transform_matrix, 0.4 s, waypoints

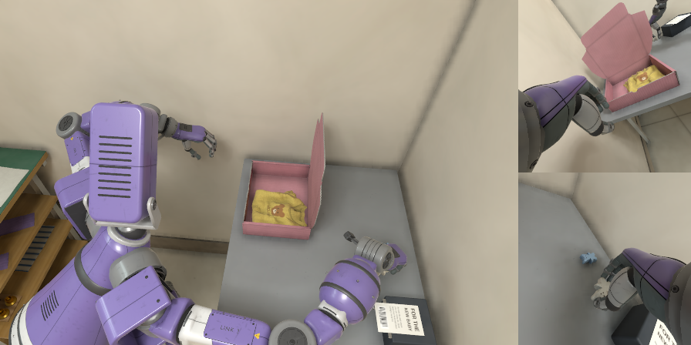R 690 -371 59, 1 0 -100, 100 -9 2, 41, tips 15 18 124, 21 74 125, 4 74 125, -13 67 121. L 442 226 163, 25 -13 -96, -85 44 -28, 29, tips 15 -25 124, 21 -69 126, 4 -69 125, -13 -70 122. Base. Camera 119 -565 1002, 38 55 -74, 83 -56 1
right matrix: 0.086 0.996 0.015 0.690 0.996 -0.086 -0.002 -0.371 0.000 0.015 -1.000 0.059; gripper: 0.041; thumb: 0.015 0.018 0.124; index: 0.021 0.074 0.125; middle: 0.004 0.074 0.125; ring: -0.013 0.067 0.121
left matrix: -0.458 -0.854 0.246 0.442 -0.889 0.441 -0.126 0.226 -0.001 -0.277 -0.961 0.163; gripper: 0.029; thumb: 0.015 -0.025 0.124; index: 0.021 -0.069 0.126; middle: 0.004 -0.069 0.125; ring: -0.013 -0.070 0.122
base: 0.000 0.000 0.000

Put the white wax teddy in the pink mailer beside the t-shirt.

right matrix: 0.038 0.998 0.056 0.630 0.999 -0.038 -0.002 -0.339 0.000 0.056 -0.998 0.096; gripper: 0.026; thumb: 0.015 0.026 0.123; index: 0.021 0.068 0.124; middle: 0.004 0.071 0.124; ring: -0.013 0.067 0.122
left matrix: -0.450 -0.861 0.238 0.443 -0.893 0.434 -0.119 0.227 -0.001 -0.266 -0.964 0.162; gripper: 0.030; index: 0.021 -0.068 0.126; ring: -0.013 -0.069 0.122
